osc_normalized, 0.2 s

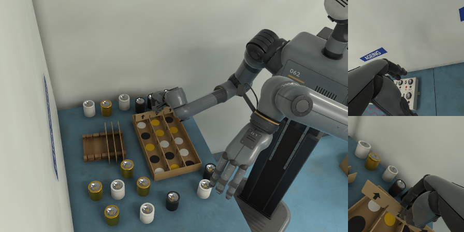R 269 -534 133, -5 -10 -99, -41 -91 11, 0, tips 16 39 123, 24 54 124, 6 54 124, -14 43 56. L 619 -20 535, 0 0 -100, -100 0 0, 96, tips 17 13 122, 29 -106 123, 6 -107 125, -18 -107 121. Base. Camera 1102 118 1186, -58 -39 -71, -63 77 9

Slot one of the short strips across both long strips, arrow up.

[-0.060, 0.023, -0.110, -0.001, 0.003, -0.094, 1.00, 0.000, 0.000, 0.000, 0.000, 0.000, 0.000, 0.000, 0.000, 0.000, 0.000, 0.000, 0.000, 0.000, 0.000, 0.000, 0.000, 0.000, 0.000, -1.00, 0.000, 0.000, 0.000, 0.000, 0.000, 0.000, 0.000, 0.000, 0.000, 0.000, 0.000, 0.000, 0.000, 0.000, 0.000]
